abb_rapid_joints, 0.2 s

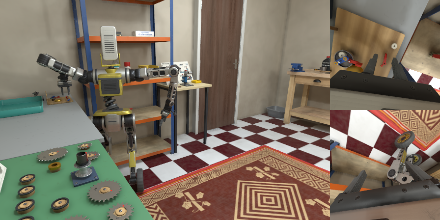R joints 57 110 -137 113 -44 11 -124, 62 -414 602, 14 32 -94, -91 40 0, 110. L joints 35 126 -48 130 -79 60 46, 264 454 872, 15 9 -98, 50 -86 0, 41. Torso joints 289. Base. Camera -1733 -201 1244, 95 -13 -28, -14 -99 -2
T_ROB_R: MoveAbsJ [56.8,109.8,-137.1,113.3,-43.5,10.5,-124.5], vmax, fine, tool0;
T_ROB_R: g_MoveTo 110.0;
T_ROB_L: MoveAbsJ [34.8,126.3,-47.6,130.2,-78.7,59.7,45.5], vmax, fine, tool0;
T_ROB_L: g_MoveTo 40.5;
Set_torso [288.5];
Set_base [0.0,0.0,0.0];

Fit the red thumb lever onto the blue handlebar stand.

T_ROB_L: MoveAbsJ [34.9,126.3,-48.0,130.2,-78.8,59.4,45.5], vmax, fine, tool0;
